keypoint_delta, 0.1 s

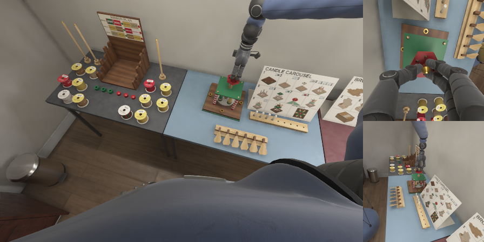R 316 672 682, -1 100 -5, -25 -5 -97, 4, tips 0 -13 175, 15 14 177, -15 13 177. Base. Camera 931, 0 88 48, 100 0 0

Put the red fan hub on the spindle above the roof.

R500504500499499496501499504t500502499i500498500m500498499 B500500500
